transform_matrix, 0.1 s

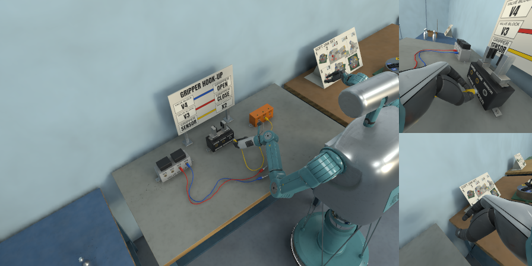R 520 -369 231, 74 34 -57, 42 -91 0, 15, tips 15 26 124, 15 68 126, 6 43 74. L 600 258 62, 82 0 -57, 0 -100 -1, 1, tips 16 -36 124, 16 -59 125, 7 -45 63. Base. Camera -293 901 1301, 63 -30 -72, -54 -83 -14
right matrix: 0.520 0.422 0.742 0.520 0.243 -0.907 0.345 -0.369 0.819 0.001 -0.574 0.231; gripper: 0.015; thumb: 0.015 0.026 0.124; index: 0.015 0.068 0.126; middle: 0.006 0.043 0.074
left matrix: 0.575 -0.001 0.818 0.600 -0.006 -1.000 0.003 0.258 0.818 -0.007 -0.575 0.062; gripper: 0.001; thumb: 0.016 -0.036 0.124; index: 0.016 -0.059 0.125; middle: 0.007 -0.045 0.063
base: 0.000 0.000 0.000

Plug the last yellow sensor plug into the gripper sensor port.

right matrix: 0.520 0.422 0.742 0.520 0.244 -0.906 0.345 -0.369 0.819 0.001 -0.574 0.231; index: 0.015 0.068 0.125; middle: 0.006 0.044 0.074
left matrix: 0.574 -0.004 0.819 0.611 -0.006 -1.000 -0.001 0.258 0.819 -0.005 -0.574 0.051; gripper: 0.000; thumb: 0.018 -0.049 0.119; index: 0.019 -0.045 0.120; middle: 0.007 -0.045 0.062
